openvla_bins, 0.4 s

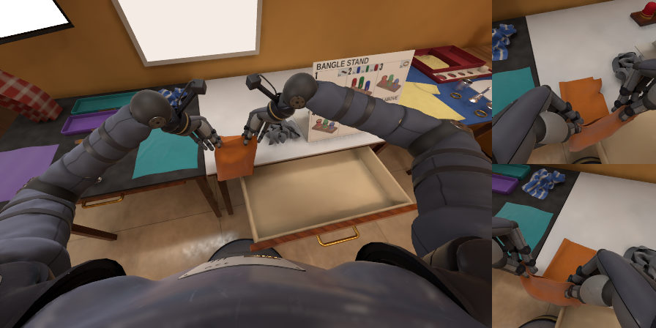R 1 -77 531, -43 77 48, -20 -60 78, 0, tips 15 42 126, 23 54 127, 2 52 127, -12 44 119, -28 49 109. L -89 -66 523, 55 59 59, 19 60 -78, 0, tips 13 -44 124, 22 -52 126, 3 -50 127, -11 -43 119, -27 -49 109. Base. Head -3 58. Camera 1344, 0 -53 -85

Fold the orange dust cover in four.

125 116 148 125 132 133 0 128 128 128 128 128 128 128 128 128 128 128 128 128 128 128 126 115 148 125 131 132 0 128 128 128 128 128 128 128 128 128 128 128 128 128 128 128 128 128 128 128 128
